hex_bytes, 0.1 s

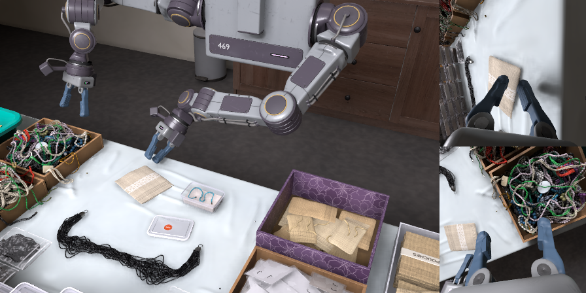R -390 549 994, -23 93 -29, -78 0 62, 72. L -188 679 952, -60 68 -43, 55 74 39, 14. Base. Camera 714, -1 56 83, 100 1 0

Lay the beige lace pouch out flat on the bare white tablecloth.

800800800800800800000800800800800800800CE4800800800
